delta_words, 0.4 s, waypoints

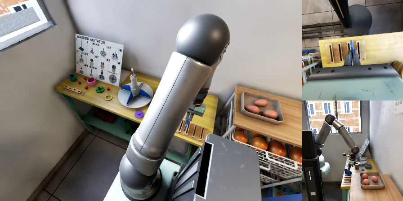R 195 635 373, -14 94 -31, -91 0 41, 4. Camera 712, 0 77 63, 100 0 0

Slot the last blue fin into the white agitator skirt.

R left 26 up 41 away 66 tipaway 0 close 4
